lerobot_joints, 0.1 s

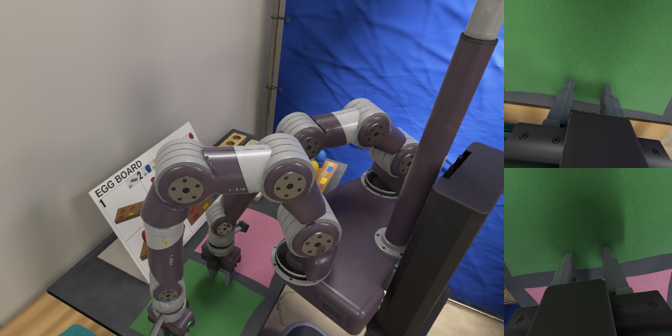R joints -63 51 32 64 0 34 -43, 275 225 18, 0 -1 -100, 96 27 0, 39. L joints 55 26 50 101 4 3 -134, 223 424 16, 1 0 -100, -96 -26 -1, 40. Torso joints 736. Base. Camera -194 656 864, 53 -60 -59, -72 -69 5
{"right_j1.pos": -62.5, "right_j2.pos": 50.8, "right_j3.pos": 31.5, "right_j4.pos": 63.5, "right_j5.pos": -0.1, "right_j6.pos": 34.5, "right_j7.pos": -42.8, "right_grip.pos": 42, "left_j1.pos": 55.4, "left_j2.pos": 25.7, "left_j3.pos": 49.7, "left_j4.pos": 101.2, "left_j5.pos": 3.9, "left_j6.pos": 2.9, "left_j7.pos": -134.0, "left_grip.pos": 42, "t1.pos": 735.6, "forward.pos": 0.0, "left.pos": 0.0, "turn_left.pos": 0.0}

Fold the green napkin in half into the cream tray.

{"right_j1.pos": -63.1, "right_j2.pos": 51.3, "right_j3.pos": 31.5, "right_j4.pos": 63.2, "right_j5.pos": -0.5, "right_j6.pos": 34.2, "right_j7.pos": -41.4, "right_grip.pos": 42, "left_j1.pos": 55.8, "left_j2.pos": 25.6, "left_j3.pos": 50.5, "left_j4.pos": 100.8, "left_j5.pos": 4.5, "left_j6.pos": 2.6, "left_j7.pos": -135.4, "left_grip.pos": 42, "t1.pos": 735.6, "forward.pos": -0.1, "left.pos": 0.0, "turn_left.pos": 0.0}
